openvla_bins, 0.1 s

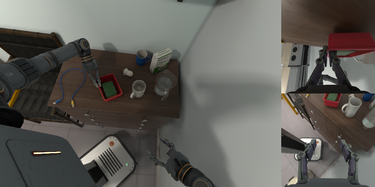R 69 230 574, -53 -24 82, 75 -58 32, 68. L -258 -57 806, 25 87 42, 89 -38 24, 3. Camera 797, 9 -38 -92

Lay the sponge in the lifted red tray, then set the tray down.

128 128 128 128 128 128 164 128 129 131 128 128 128 0
